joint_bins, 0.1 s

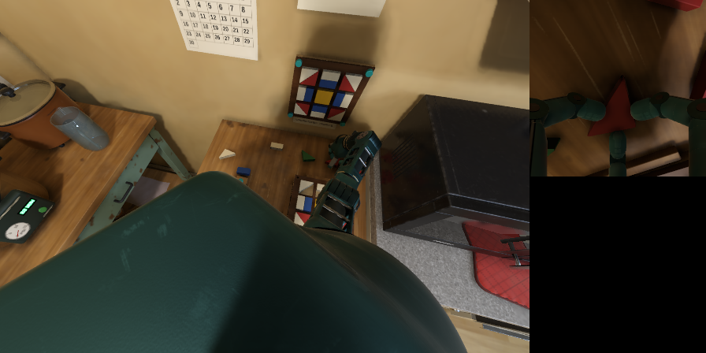R joints -18 43 47 34 -69 119, 597 226 12, -1 0 -100, -31 -95 0, 30, tips 0 -23 136, 21 12 136, -20 12 136. Torso joints 726. Base. Head 54 62. Camera 68 52 742, 27 37 -89, 81 -59 0

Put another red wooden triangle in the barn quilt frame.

128 127 136 127 122 132 27 128 128 128 128 128 128 128 128 128 128 128 128 128 128 128
